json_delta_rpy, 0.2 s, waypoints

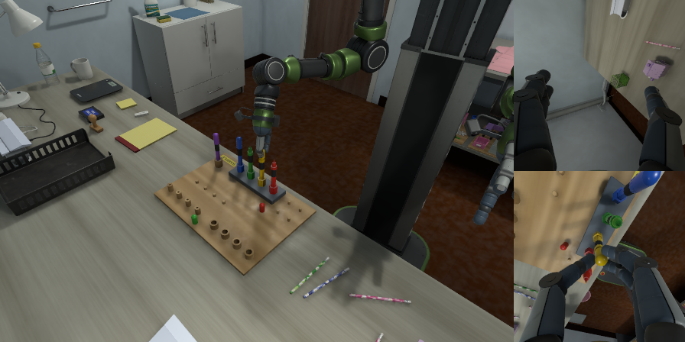R 400 -333 173, -3 -6 -100, -90 -43 6, 8, tips 0 -13 145, 12 11 147, -12 12 146. L 546 222 406, 86 0 -51, -51 0 -86, 126, tips 0 75 145, 12 -74 147, -12 -74 147. Base. Camera 1047 142 775, -60 -46 -65, -60 80 -1

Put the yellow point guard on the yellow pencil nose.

{"right": {"position": {"x": 0.5, "y": 0.6, "z": -4.3}, "grip": 0.00, "thumb": {"thumb_x": 0.0, "thumb_y": 4.3, "thumb_z": -1.9}, "index": {"index_x": 0.0, "index_y": -3.7, "index_z": -1.2}, "middle": {"middle_x": 0.0, "middle_y": -4.4, "middle_z": -2.0}}, "left": {"position": {"x": 0.2, "y": -0.1, "z": -0.1}}, "base": {"forward": 0.2, "left": 0.0, "turn_left": 0.0}}
